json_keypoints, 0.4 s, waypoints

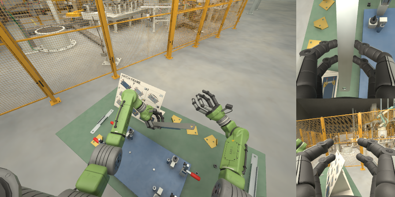R 606 -242 1225, 68 65 34, 71 -70 -7, 46, tips 19 -31 146, 18 31 146, -18 31 147, -18 -31 146. L 537 -35 1043, -15 -65 -74, -90 41 -18, 26, tips 18 21 146, 18 -21 146, -18 -21 146, -18 21 146. Base. Camera 116 4 1677, 71 5 -70, 6 -100 0
{"right": {"points": [524.4, -320.1, 1184.6, 582.3, -218.8, 1227.7, 629.1, -264.9, 1223.0], "thumb": [18.6, -30.6, 146.4], "index": [18.4, 31.3, 146.3], "middle": [-18.4, 30.9, 146.8], "ring": [-18.4, -30.9, 146.4]}, "left": {"points": [554.5, 43.6, 1131.7, 516.6, -25.4, 1038.4, 557.4, -44.0, 1046.7], "thumb": [18.4, 20.8, 146.1], "index": [18.4, -20.8, 145.9], "middle": [-18.4, -20.8, 145.6], "ring": [-18.4, 20.6, 145.6]}, "base": [0.0, 0.0, 0.000]}

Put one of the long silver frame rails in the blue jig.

{"right": {"points": [504.1, -289.8, 1163.8, 530.3, -172.2, 1194.9, 587.4, -204.2, 1198.5]}, "left": {"points": [551.6, 72.1, 1140.5, 516.4, -25.2, 1077.7, 545.1, -34.5, 1083.6], "thumb": [18.4, -1.6, 136.0], "index": [18.4, 11.7, 129.3], "middle": [-18.4, 11.6, 129.3], "ring": [-18.4, -11.8, 129.2]}, "base": [-0.1, 0.0, 0.000]}
